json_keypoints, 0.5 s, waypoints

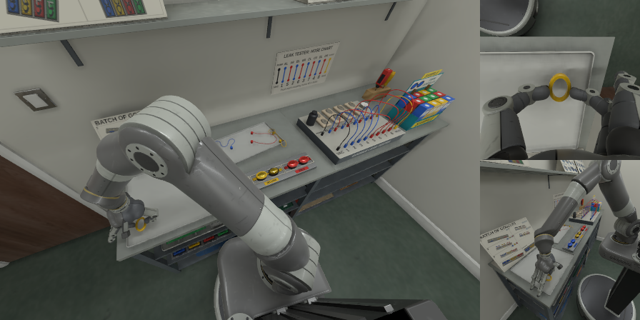R 343 484 871, -1 7 -100, -11 99 7, 34, tips 0 -30 158, 30 106 172, 0 27 160, -30 100 174. Base. Camera 14 140 1592, 61 -15 -78, -24 -97 0
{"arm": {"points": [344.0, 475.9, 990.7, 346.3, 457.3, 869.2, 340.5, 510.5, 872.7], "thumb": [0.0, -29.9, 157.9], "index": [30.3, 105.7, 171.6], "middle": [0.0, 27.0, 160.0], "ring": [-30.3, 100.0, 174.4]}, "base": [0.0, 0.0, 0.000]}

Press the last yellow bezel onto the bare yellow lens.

{"arm": {"points": [360.1, 378.8, 1010.7, 358.5, 367.6, 889.6, 363.1, 406.3, 892.3], "thumb": [0.0, -25.6, 156.2], "index": [30.3, 104.4, 172.2], "middle": [0.0, 19.5, 157.0], "ring": [-30.3, 98.2, 175.3]}, "base": [0.0, 0.0, 0.001]}
